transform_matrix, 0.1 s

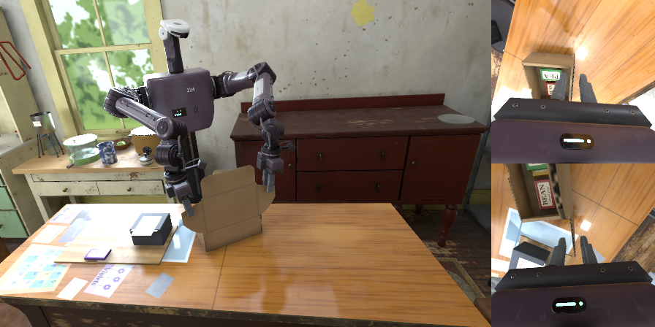R 649 -161 196, -1 14 -99, 100 2 0, 25. L 642 135 197, 0 -14 -99, 100 2 0, 22. Base. Camera 1502 -284 743, -84 33 -42, 40 92 -7
right matrix: -0.022 1.000 -0.006 0.649 0.990 0.023 0.142 -0.161 0.142 -0.003 -0.990 0.196; gripper: 0.025
left matrix: -0.024 1.000 0.005 0.642 0.990 0.024 -0.138 0.135 -0.138 0.002 -0.990 0.197; gripper: 0.022
base: 0.000 0.000 0.000

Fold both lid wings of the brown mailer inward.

right matrix: -0.022 1.000 -0.007 0.649 0.989 0.023 0.143 -0.161 0.143 -0.004 -0.990 0.196; gripper: 0.022
left matrix: -0.024 1.000 0.006 0.642 0.990 0.025 -0.138 0.135 -0.138 0.003 -0.990 0.197; gripper: 0.019
